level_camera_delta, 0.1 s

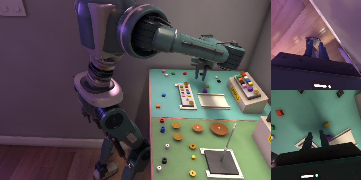R 360 598 983, 4 100 1, 88 -3 -47, 26. L -304 1051 1117, -1 100 -3, 84 3 55, 21. Base. Camera 1454, 1 57 82, 100 -1 0

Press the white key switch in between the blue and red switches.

R527500516502519498500 L500500500 B500500500
